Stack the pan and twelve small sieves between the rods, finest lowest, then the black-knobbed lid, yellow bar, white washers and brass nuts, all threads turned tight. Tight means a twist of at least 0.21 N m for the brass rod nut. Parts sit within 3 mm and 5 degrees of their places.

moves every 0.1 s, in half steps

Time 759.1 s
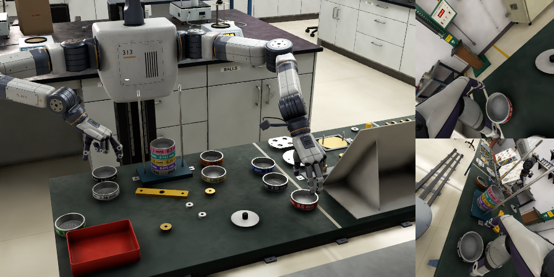C526 R410679591500600491600500497095t515492624i523602626m506603626r490540566l478539559e308615614 L568679549508600503468500595096t515509624i524399626m506398625r490460566l479461560e560614653

hold
hold
hold
R500500500
R500508500
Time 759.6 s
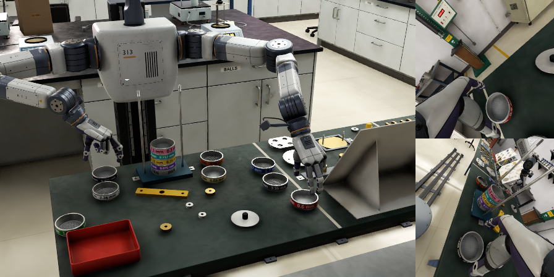C526 R410679591499600491600500497095t515492624i523602626m506603626r490540566l478539559e308616614 L568679549508600503468500595096t515509624i524399626m506398625r490460566l479461560e560614652

R499524497
R499542497
R499554497
R500552500t500512500i500490500m500489500
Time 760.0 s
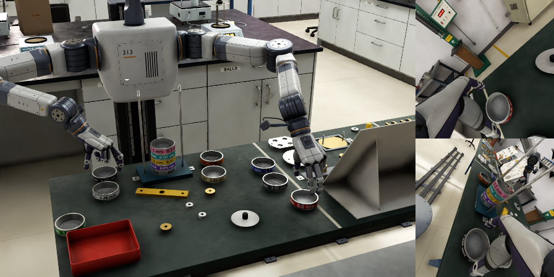C526 R410688591499600491600500497095t515492624i523601626m506602626r490540566l478539559e309618612 L568679549508600503468500595096t515509624i524399626m506398625r490460566l479461560e560614652

R499540502
R500524500t500506500i500491499m500490500
R500510500i500505500
Rt500509501i500498501r500500499
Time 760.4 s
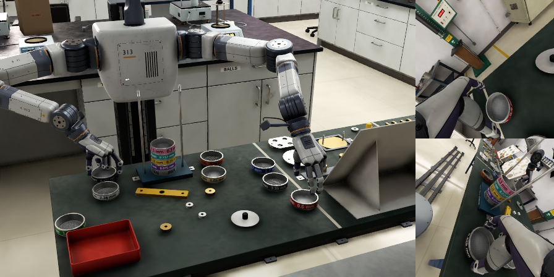C526 R410693591499600491600500497079t515500624i523596626m506592626r490540566l478539559e310619611 L568679549508600503468500595096t515509624i524399626m506398625r490460566l479461560e560614652

Rt500519500i500493500m500495499r500500497l501500498
Rt501526499i500487500m500491499
Rt501523499i499490500m500489499r500500497l501500497
Rt501523499i499489501m500487499r500500497
R500486500l501500498
